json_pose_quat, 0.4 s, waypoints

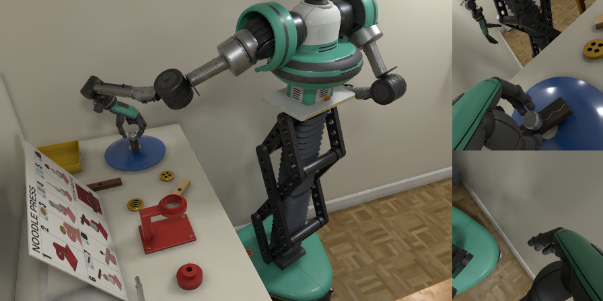R 135 -199 820, -42 -1 -91, 91 3 -42, 96, tips 15 -12 123, 21 106 124, 4 106 125, -13 107 122, -28 104 102. L 347 521 967, 1 -1 -100, 40 92 0, 35, tips 15 -22 125, 24 -72 126, 6 -72 125, -10 -40 66, -22 -40 59. Base. Camera -757 959 1711, 63 -51 -58, -62 -79 1
{"right": {"position": [0.135, -0.199, 0.820], "rotation": [0.151, -0.678, -0.703, 0.155], "gripper": 0.096, "thumb": [0.015, -0.012, 0.123], "index": [0.021, 0.106, 0.124], "middle": [0.004, 0.106, 0.125], "ring": [-0.013, 0.107, 0.122], "little": [-0.028, 0.104, 0.102]}, "left": {"position": [0.347, 0.521, 0.967], "rotation": [0.004, 0.205, 0.979, -0.003], "gripper": 0.035, "thumb": [0.015, -0.022, 0.125], "index": [0.024, -0.072, 0.126], "middle": [0.006, -0.072, 0.125], "ring": [-0.010, -0.040, 0.066], "little": [-0.022, -0.040, 0.059]}, "base": [0.000, 0.000, 0.000]}

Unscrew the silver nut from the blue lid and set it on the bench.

{"right": {"position": [0.134, -0.198, 0.820]}, "left": {"rotation": [-0.001, 0.212, 0.977, -0.004], "gripper": 0.034, "thumb": [0.015, -0.025, 0.125], "index": [0.024, -0.068, 0.126], "middle": [0.006, -0.070, 0.125], "little": [-0.021, -0.039, 0.059]}}
